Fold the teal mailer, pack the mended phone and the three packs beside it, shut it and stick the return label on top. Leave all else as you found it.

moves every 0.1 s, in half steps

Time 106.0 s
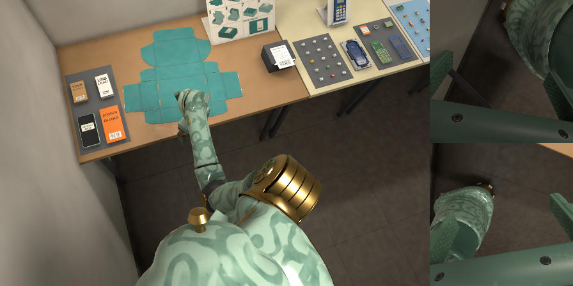C568 R495762366501600500562499578110e513713296 L464835189490599507582504557110e488713166

hold
Re514504504
Re532510511
R502500499e546512516
Re542510517
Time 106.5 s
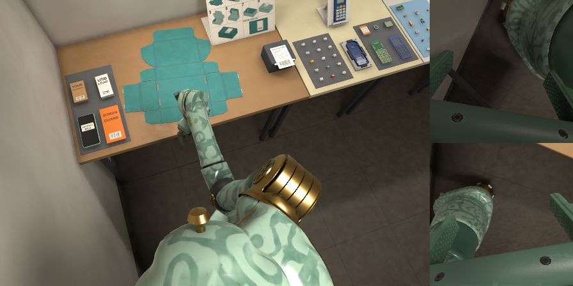C568 R495762366501600500562499578110e519715298 L464835189490599507582504557110e488713166

hold
R499500498
hold
hold
hold
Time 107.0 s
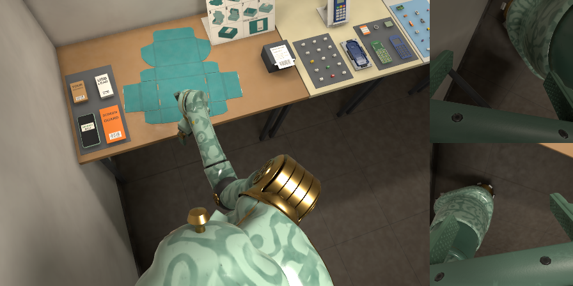C568 R495762366501600500562499578110e522715299 L464835189490599507582504557110e488713166

B501499499
B503495494
B508487487
B513478478
B518470470
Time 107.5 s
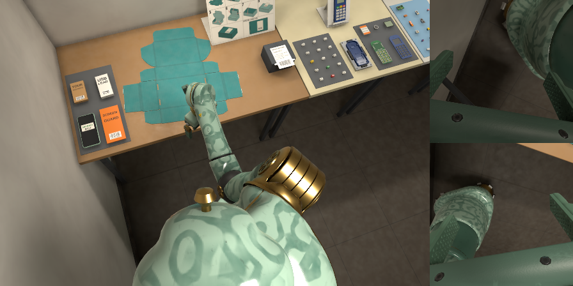C568 R500761372501600501565499576110e525715305 L462835196491599507584504554110e486713173

B522464463
B526457456
B528451451
B530447446
B532444443
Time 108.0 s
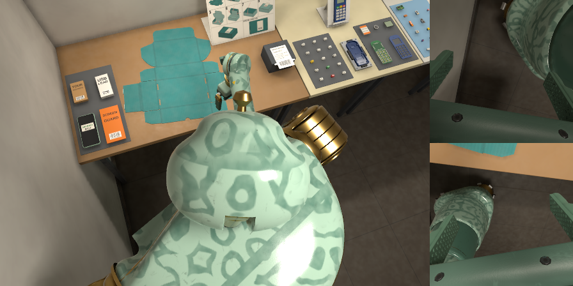C568 R532762403501600500579499562110e541715329 L461835238492599509593504537110e479713206

B534442441
B533442442
B533441441
B532444444
B530448448
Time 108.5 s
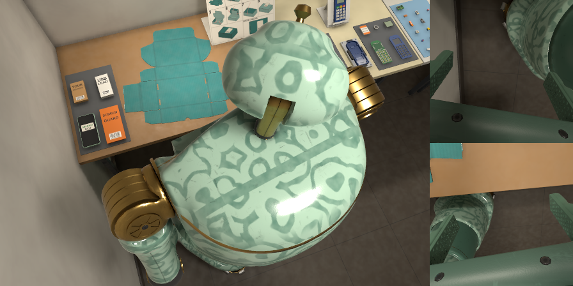C568 R570762428501600500589500545110e567715356 L468835280494599510598504518110e480713249

B527453452
B525459458
B521465464
B517472472
B512480480
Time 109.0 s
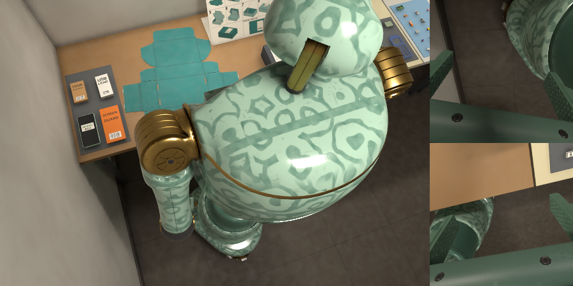C568 R604762441500600500595500530110e588715370 L479835312496599511600504502110e486713278

B507488488
hold
hold
hold
hold
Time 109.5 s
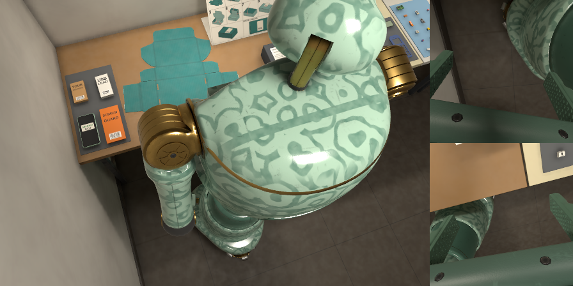C568 R606762442501600500596499529110e591715372 L480835314496599511600504501110e487713282

hold
hold
R498498501499498498500
R499496502498492494500
R499496504499488490500
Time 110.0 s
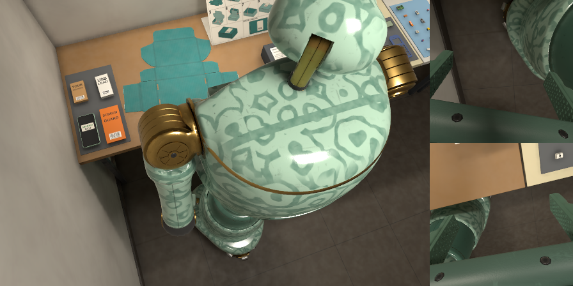C568 R606762442503600499595498532110e591715372 L480835314496599511600504501110e487713282

R498494509497482484500
R499490511496476478500e495496510
R498486515496470472500e491496511
R497480520495464468500e491496513
R497472524495460462500
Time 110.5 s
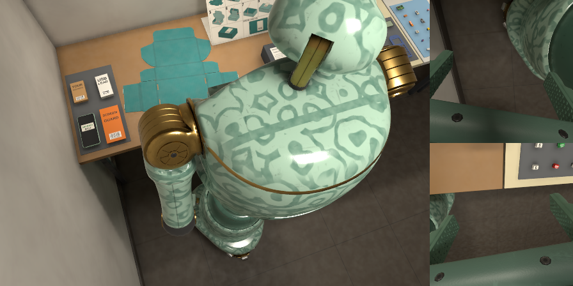C568 R606757447528596500579477558110e590714375 L480835314496599511600504501110e487713282

R498462528494456456500
R497452534494452450500
R497438538490448443500
R499420540486442437500e499492519
R497406540481440433500e506492519
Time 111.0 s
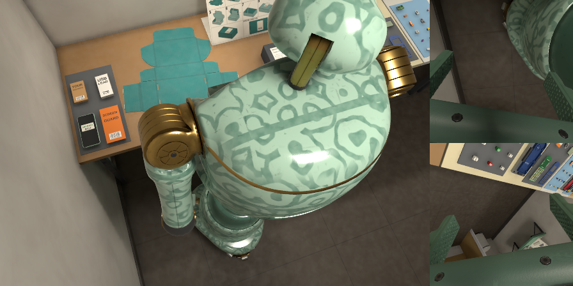C568 R605740457570570516522458588110e589712379 L480835314496599511600504501110e487713282

R493398540477444428500e506492521
R483388536473450422500e506492521
R471378529474456416500e506492521
R454368520473462408500e506492519
R438366508476472403500e508490521
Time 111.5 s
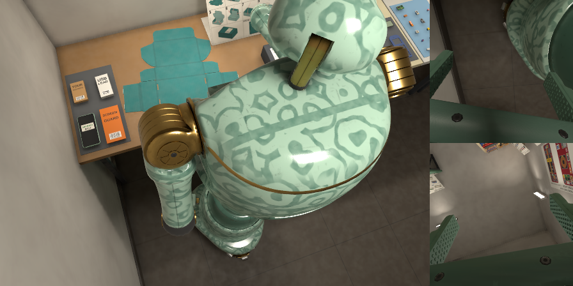C568 R596708464591511540460492591110e590710385 L480835314496599511600504501110e487713282

R421364494479480398500e508490521
R406368477483492397500e510490520
R394380456491502398500e510490520
R385394433500512400500e512490519
R378412410509522402500e514490519
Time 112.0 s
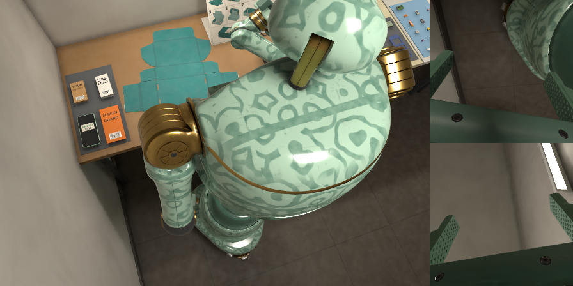C568 R568675453566438543477537590110e592707390 L480835314496599511600504501110e487713282

R377432392519530409500e512488521
R372432366540536416500e509482531
R377416340568538432500e503468547
R385416312592540450500e495454562
R405452301606542469500e492444567
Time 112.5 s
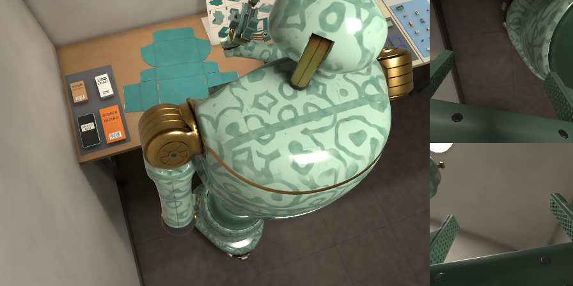C568 R535656410519404478524483596110e593701400 L480835314496599511600504501110e487713282

R426504303611544489500e492440565
R450554321614540506500e493436560
R474596353615532523500e495432556
R492622394612522534500e497430553
R501634437613510544500e496424551
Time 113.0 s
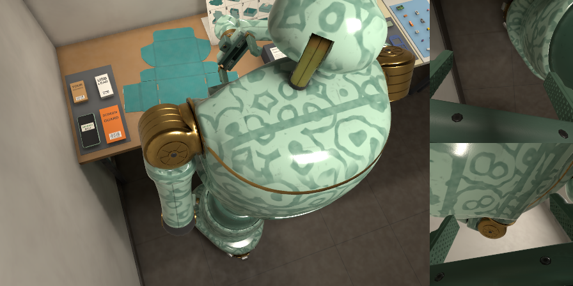C568 R525678370510473404558423528110e591684415 L480835314496599511600504501110e487713282

R501634481611500553500e493418548
R500630521608492558500e494412543
R498612557602482556500
R495594585595474554500
R491572598585468548500
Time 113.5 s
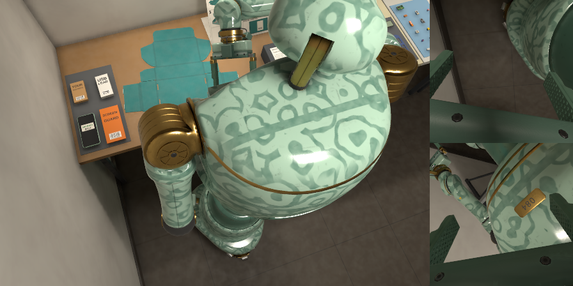C568 R525709383511566426591464481110e590663425 L480835314496599511600504501110e487713282

R489548605577466542500
R485528606569464536500
R485512600561464530500
R484500590555466526500
R484494575545470520500
